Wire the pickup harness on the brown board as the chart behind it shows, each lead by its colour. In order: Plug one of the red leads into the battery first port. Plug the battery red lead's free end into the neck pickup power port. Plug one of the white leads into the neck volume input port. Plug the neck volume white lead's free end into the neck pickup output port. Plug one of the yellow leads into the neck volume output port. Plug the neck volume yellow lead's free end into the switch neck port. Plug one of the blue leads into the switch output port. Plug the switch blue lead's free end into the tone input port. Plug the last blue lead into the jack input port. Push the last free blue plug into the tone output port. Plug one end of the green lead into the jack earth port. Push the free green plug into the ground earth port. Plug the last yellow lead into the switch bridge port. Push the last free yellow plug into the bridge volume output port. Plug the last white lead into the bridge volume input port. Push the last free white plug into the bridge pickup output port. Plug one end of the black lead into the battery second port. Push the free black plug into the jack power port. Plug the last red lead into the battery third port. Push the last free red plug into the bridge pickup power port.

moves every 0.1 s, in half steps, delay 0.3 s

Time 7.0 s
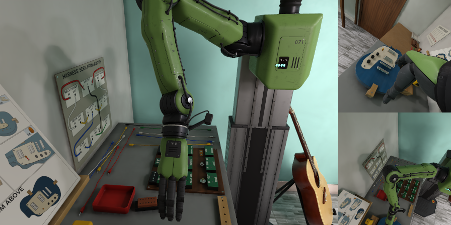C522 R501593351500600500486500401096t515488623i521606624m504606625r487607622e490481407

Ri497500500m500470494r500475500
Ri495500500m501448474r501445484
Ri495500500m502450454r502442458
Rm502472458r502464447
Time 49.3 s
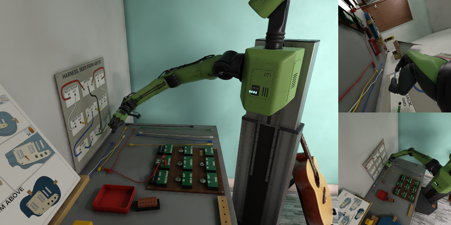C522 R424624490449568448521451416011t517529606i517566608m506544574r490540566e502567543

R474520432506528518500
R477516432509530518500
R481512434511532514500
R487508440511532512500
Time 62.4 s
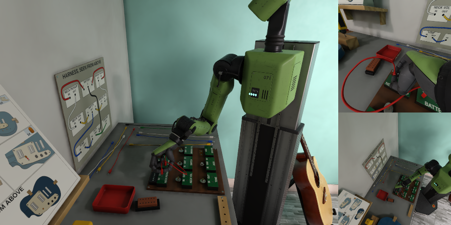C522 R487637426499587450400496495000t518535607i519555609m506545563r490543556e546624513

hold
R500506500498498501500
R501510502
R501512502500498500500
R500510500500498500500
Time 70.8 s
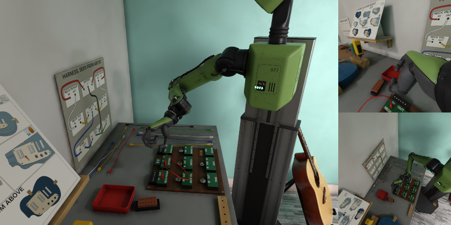C522 R486609423497578438405479477010t517529607i518565608m506544574r490540566e506580532

hold
R498498501
hold
R500500500
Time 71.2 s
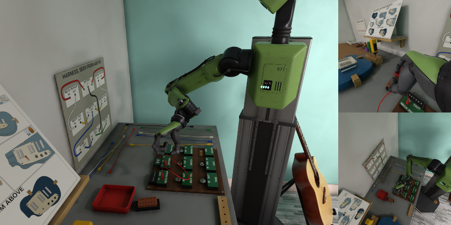C522 R494609414504578438408479468010t517529607i518565608m506544574r490540566e504581526

hold
hold
R479506511509506507500
R457514522518510512500
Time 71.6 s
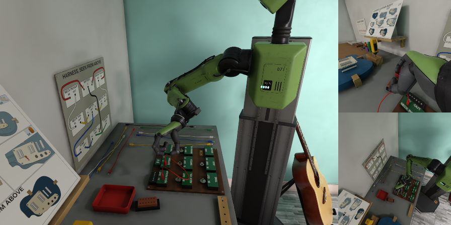C522 R493609415504578438408479468010t517529607i518565608m506544574r490540566e503579526

R445518529524514516500
R440522533526516517500
R440522537528516517500
R439520542530518516500
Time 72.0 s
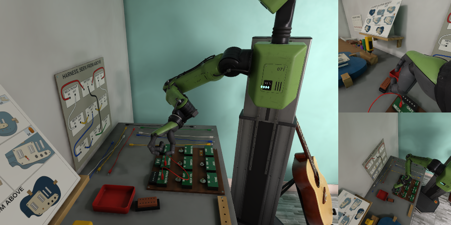C522 R487611418496583445408476471010t517529607i518565608m506544574r490540566e502578526

R441520546529518514500
R442522549531518511500
R443520551532518511500
R446520554532516511500
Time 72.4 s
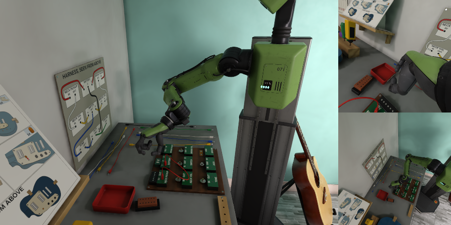C522 R471617429478592469407470477010t517529607i518565608m506544574r490540566e500577525

R448520558532516509500
R448520562533518506500
R450518563532520504500
R453518566532518504500
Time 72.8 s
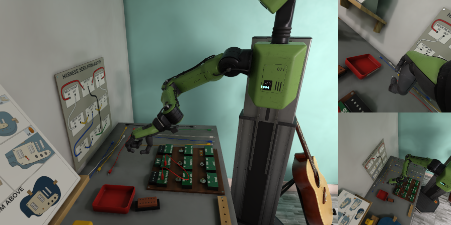C522 R460622441469595492407468481010t517529607i518565608m506544574r490540566e500577524

R454516568531518502500
R456514572531520502500
R460514572532520500500
R461514574532520498500
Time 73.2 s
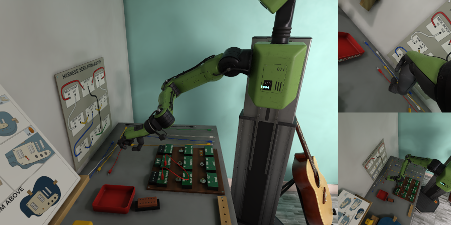C522 R448627458467592523406469487010t517529607i518565608m506544574r490540566e499577523

R462512576532520498500
R463510580531520496500
R467508583531520496500
R469508584530520494500
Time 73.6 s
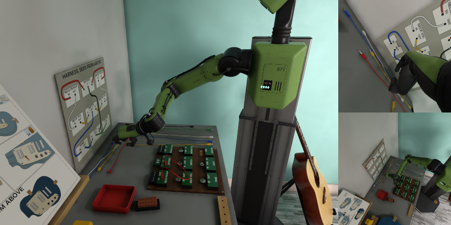C522 R441630473473585545404472494010t517529607i518565608m506544574r490540566e499578522

R472506585527522493500
R473504588527522493500
R475502592527522491500
R478500595527524491500
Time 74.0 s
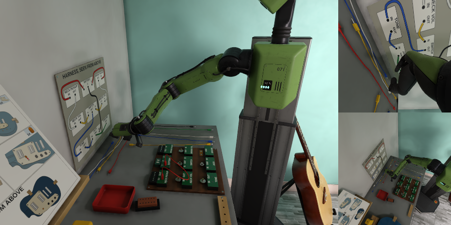C522 R434631492485573567403477503010t517529607i518565608m506544574r490540566e499578522

R483498596526522490500
R485496592523520488500
R488494578518518491500
R492494561512514493500
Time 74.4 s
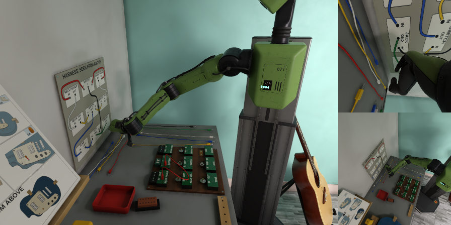C522 R429631516505556583403483518010t517529607i518565608m506544574r490540566e498578520

R497496536507508497500
hold
hold
hold
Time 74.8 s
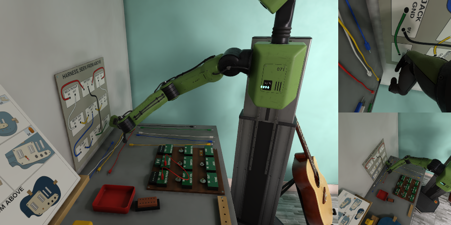C522 R427630530518547587405486527010t517529607i518565608m506544574r490540566e497578519

hold
R501520502496498500500t500501500
R501540504491496499500t500504498i500496498r500500499
R506550504489496500500t500502500i500498500r501500500
R506554504487496501500t501505498i501496498m500500499r500500499
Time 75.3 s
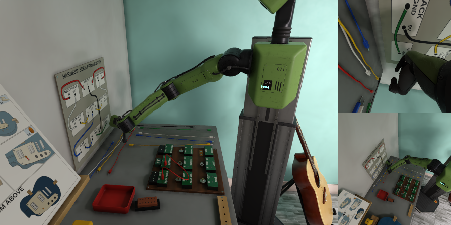C522 R427631530517547587405486527010t517529607i518565608m506544574r490540566e498578519

R505552502487496501500t500500501i500500501m500500501r500500501
R504546500487498501500t500502499i500497499m500500499r500500499
R502536499490498502500t500498501i500501501m500500501r500500501
R502528499492498501500i500501501
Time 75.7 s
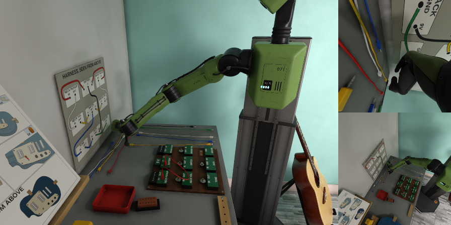C522 R428642531515554583404488525004t518533605i518562606m506544573r490540565e500582519

R500518500494500500500
R500512500
R500508500498500501500
hold
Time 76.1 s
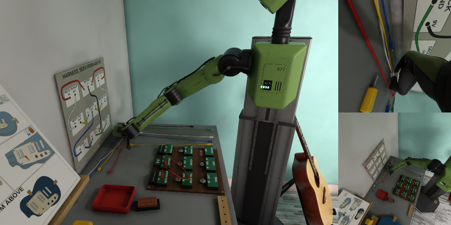C522 R429649531514559579404489525006t518532606i518562607m506543574r490540566e502584518

Rt502499501
Rt503499501
hold
R501502502i500500499
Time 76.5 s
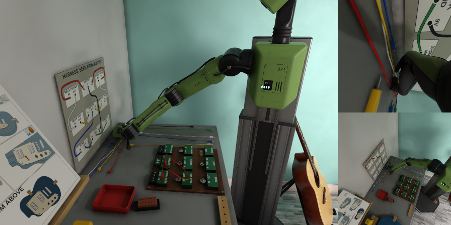C522 R428650531514561578404489525006t516532606i518563608m506543574r490540566e502585518

Rt503503501i500495500
R501500502t502504501
Rt502505500i501495500
Ri501494500
R503502501i501494500
hold
Rt501499499i501496498r500500499
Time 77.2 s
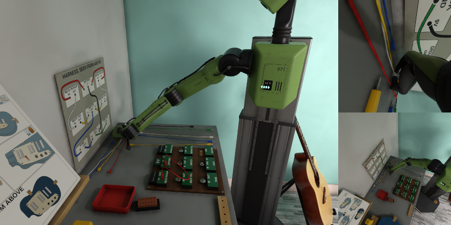C522 R428650531514561578404489525002t516534607i518559608m506543574r490540566e502585518

Rt501503498i501494496m500500497r500500497
Rt501505497i501492495
Rm500500497r500500497
R503502501m500500497r500500497
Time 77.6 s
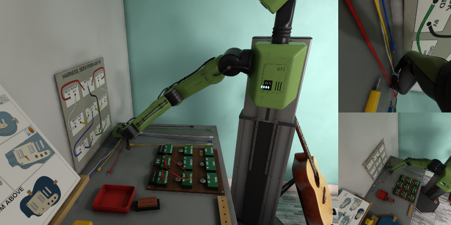C522 R428650531513561578404489525000t517535606i518557610m506543574r490540566e502585518

R503498501502500499500m500500497r500500497
R503492501504500499500m500500497r500500497
R503484501506500498500t500504499i501494497m500500497r500501497
R500478500508500499500t500502499i501496498m500500497
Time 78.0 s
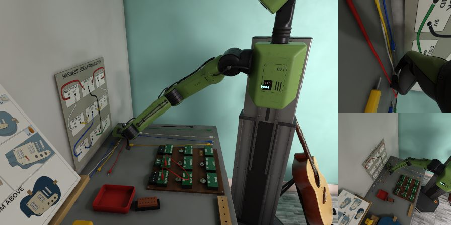C522 R428650531514561578404489525000t517536605i518556608m506544570r490541562e502585518

R500470500508500499500t500502500m500501498r500501499
R500464500510502498500
R502462499512502497500i500497498m500500501r500500501
R502464499510502498500
